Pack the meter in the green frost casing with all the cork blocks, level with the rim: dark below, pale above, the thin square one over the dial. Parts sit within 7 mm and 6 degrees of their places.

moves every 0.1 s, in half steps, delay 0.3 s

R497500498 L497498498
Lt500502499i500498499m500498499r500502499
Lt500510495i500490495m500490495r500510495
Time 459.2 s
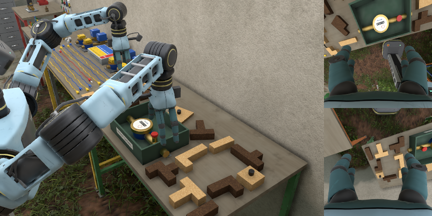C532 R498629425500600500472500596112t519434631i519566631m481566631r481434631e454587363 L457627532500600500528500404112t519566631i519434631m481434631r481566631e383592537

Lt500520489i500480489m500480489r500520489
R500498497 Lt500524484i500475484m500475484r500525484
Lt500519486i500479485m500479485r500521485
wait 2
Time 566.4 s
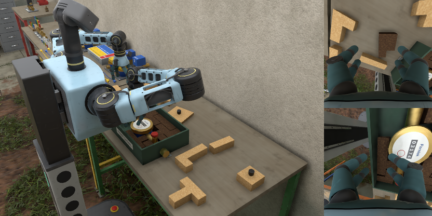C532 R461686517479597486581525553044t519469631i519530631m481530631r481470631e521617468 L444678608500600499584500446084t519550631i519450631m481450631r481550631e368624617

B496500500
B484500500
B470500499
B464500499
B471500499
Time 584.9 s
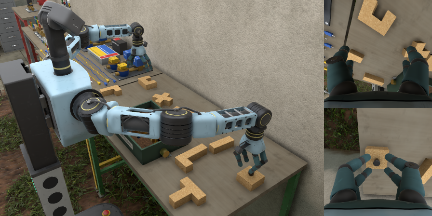C532 R576694451500600500439500580030t519477631i519523631m481523631r481477631e507626420 L464678644500600500587500450112t519569629i519431629m481431630r481569629e394620612

R498498499500500500500
hold
hold
hold
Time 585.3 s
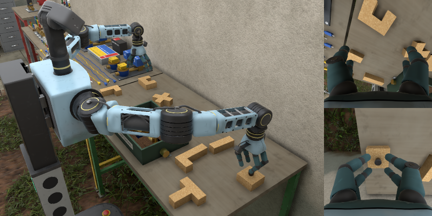C532 R577694451500600500443500582030t519477631i519523631m481523631r481477631e507625421 L464678644500600500587500450112t519569629i519431629m481431630r481569629e394619612

hold
hold
R496498499
hold
R496498499
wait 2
R494524498
R492548497
R492562497
R497556498
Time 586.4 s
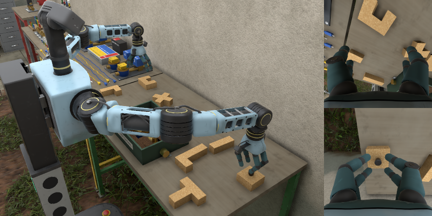C532 R577694451500600500443500582030t519477631i519523631m481523631r481477631e507625421 L464678644500600500587500450112t519569629i519431629m481431630r481569629e394619612

R498536499
R497518500
hold
hold
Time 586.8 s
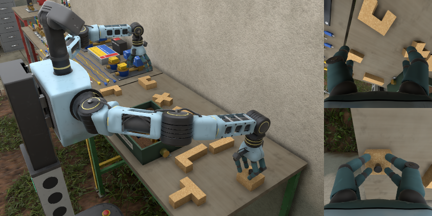C532 R576703451500600500443500582030t519477631i519523631m481523631r481477631e508629422 L464678644500600500587500450112t519569629i519431629m481431630r481569629e394619612

hold
hold
Rm500489500r500510500
hold
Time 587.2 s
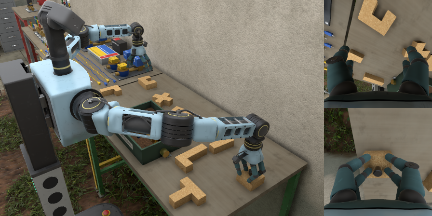C532 R576705451500600500443500582030t519477631i519523631m481523631r481477631e508629422 L464678644500600500587500450112t519569629i519431629m481431630r481569629e394619612

Rm500489500r500510500
Rm500491499r500510499
Rm500487498r500512498
Rm500486497r500513498
Rr500513497
hold
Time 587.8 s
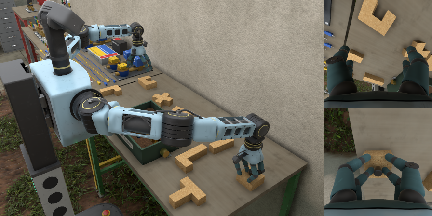C532 R576704451500600500443500582030t519477631i519523631m481517633r481483633e508629422 L464678644500600500587500450112t519569629i519431629m481431630r481569629e394619612

Rm500487496
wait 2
R496464499500498500500
R488432506500490500500
R457414530500458500500
R419422556500420500500
R388440580500390500500
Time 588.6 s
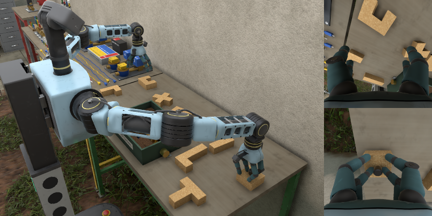C532 R576700451500600500442500581030t519477631i519523631m481516634r481483634e507627420 L464678644499600500587500450112t519569629i519431629m481431630r481569629e394619612

R373454589500374500500
R370462594499368502500e486486479
R367466595500366503500e493484492
R366466596500366503500
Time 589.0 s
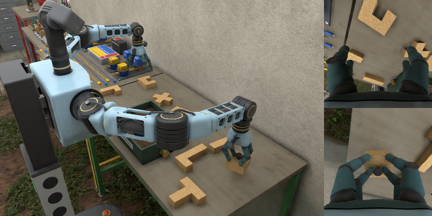C532 R563690460501600500413501550030t519477631i519523631m481516634r481483634e504624414 L464678644500600500587500450112t519569629i519431629m481431630r481569629e394619612

R367466595500366503500
R367466595500366503500
R367468595500366503500
R366476596500366503500e523474553
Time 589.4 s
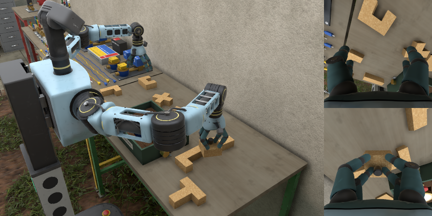C532 R539684478501600500405501467030t519477631i519523631m481516634r481483634e502621411 L464678644499600500587500450112t519569629i519431629m481431630r481569629e394619612

R366482596500364503500e524466567
R367490595500364503500
R367494595500366503500
R367496595502366501500
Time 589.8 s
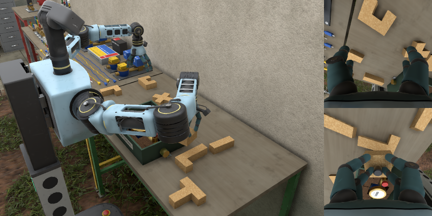C532 R518679494501600500454500411030t519477631i519523631m481516634r481483634e505617419 L464678644499600500587500450112t519569629i519431629m481431630r481569629e394619612

R367496595502366501500
R367496595502366501500e512482625
R364496595500366503500e504486636
R364496595500366503500e492490642
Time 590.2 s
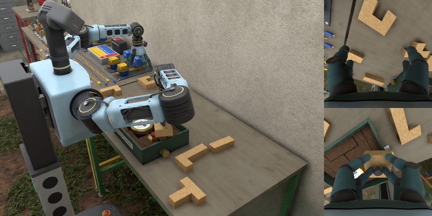C532 R497678509501600500529499404030t519477631i519523631m481516634r481483634e509613435 L464678644500600500587500450112t519569629i519431629m481431630r481569629e394619612

R364496595500366503500e482500645
R367496595500366503500e469506645
R365496593502366504500e456510643
R365498593502366504500
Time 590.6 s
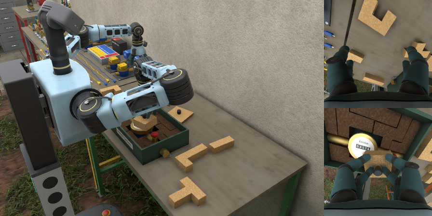C532 R478678523501600499582498442030t519477631i519523631m481516634r481483634e509611452 L464678644500600500587500450112t519569629i519431629m481431630r481569629e394619612

R371500590502372504500
R395508571503396502500
R424518550502426501500
R458520526502458501500
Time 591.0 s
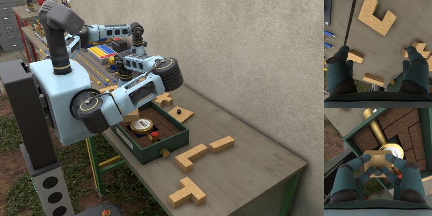C532 R457677539501600499599499515030t519477631i519523631m481516634r481483634e503611476 L464678644500600500587500450112t519569629i519431629m481431630r481569629e394619612

R480518510
hold
hold
R498500499502500501500
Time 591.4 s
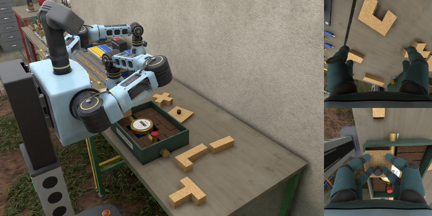C532 R445680548501600499585500553030t519477631i519523631m481516634r481483634e494615490 L464678644500600500587500450112t519569629i519431629m481431630r481569629e394619612

R498500499
hold
hold
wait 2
R501500496
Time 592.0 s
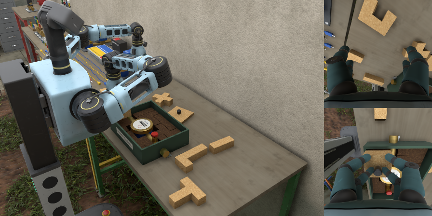C532 R444681548500600500584500554030t519477631i519523631m481516634r481483634e494616491 L464678644500600500587500450112t519569629i519431629m481431630r481569629e394619612

hold
hold
R501498496
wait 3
R502504497498494486500
R502512497495488476500
R500534497495488476500
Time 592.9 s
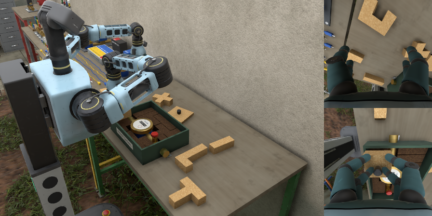C532 R444681548500600500584500554030t519477631i519523631m481516634r481483634e494616490 L464678644500600500587500450112t519569629i519431629m481431630r481569629e394619612

R497554498
R495560496
R498552496
R498532496
